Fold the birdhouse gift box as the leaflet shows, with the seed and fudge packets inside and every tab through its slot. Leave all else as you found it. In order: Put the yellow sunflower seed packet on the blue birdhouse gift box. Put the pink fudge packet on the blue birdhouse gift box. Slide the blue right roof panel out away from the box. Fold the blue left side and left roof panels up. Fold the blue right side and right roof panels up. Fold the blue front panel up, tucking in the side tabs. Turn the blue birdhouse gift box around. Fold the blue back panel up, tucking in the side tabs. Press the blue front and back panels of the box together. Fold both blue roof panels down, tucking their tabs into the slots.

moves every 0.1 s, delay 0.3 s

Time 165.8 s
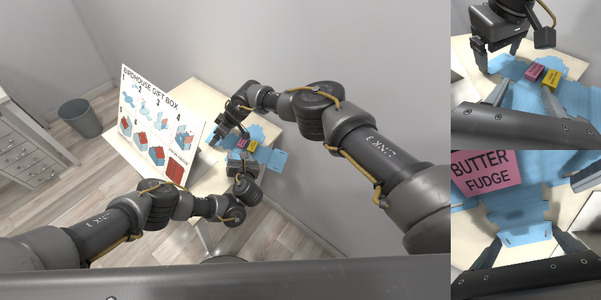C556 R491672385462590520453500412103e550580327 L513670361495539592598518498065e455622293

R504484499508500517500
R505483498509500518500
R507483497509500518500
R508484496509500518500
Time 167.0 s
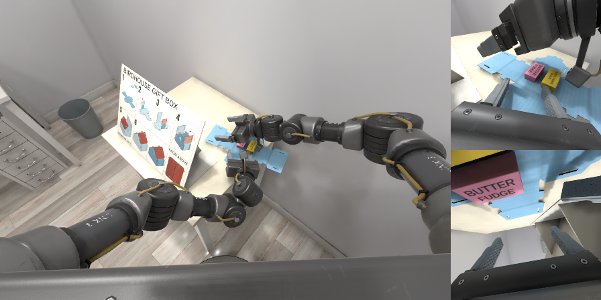C556 R497657382422547541453500411099e592592318 L513670361494539592598518498065e455622293

hold
R500502501499500499500
R496507503496500493500
R492512504493500486500
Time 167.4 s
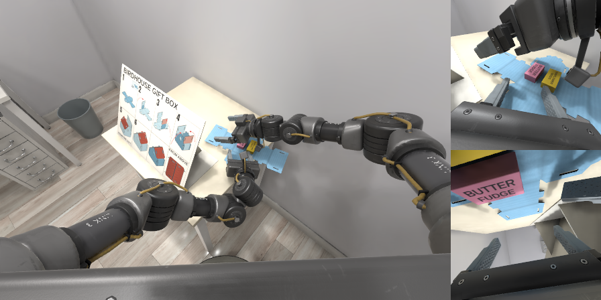C556 R497657382422547541454500411110e592592318 L513670361494539592598518498065e455622293

R489516506490500480500
R489520507489500477500
R489520507488500476500
R489520507488500476500
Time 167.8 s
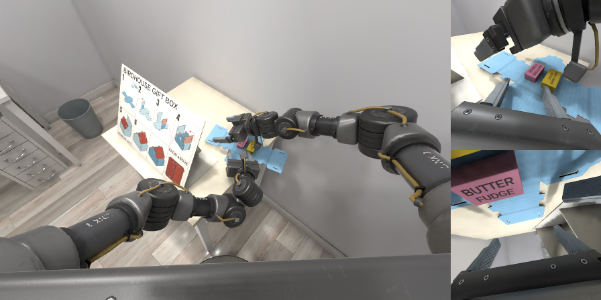C556 R495660383428558538454500411110e588589320 L513670361494539592598518498065e455622293

R490518506489501478500
R491516505490501481500
R495509503494501488500
hold
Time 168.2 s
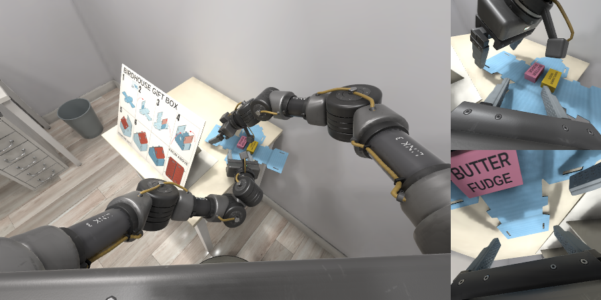C556 R490669386452584525454500411110e561580328 L513670361494539592598518498065e455622293

R501501501
hold
hold
R501505499498499496500
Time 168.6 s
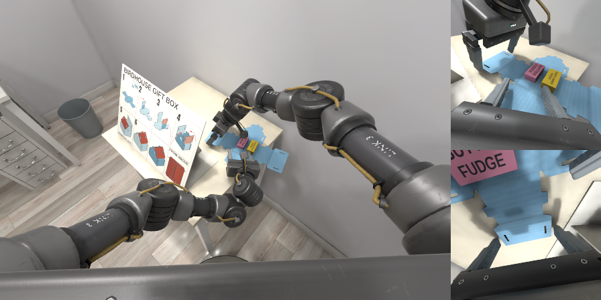C556 R489671386461590521453500412110e549579327 L513670361495539592598518498065e455622293

R502508498497499493497
R502506499497499494500
R501503500
R501501501499500499497
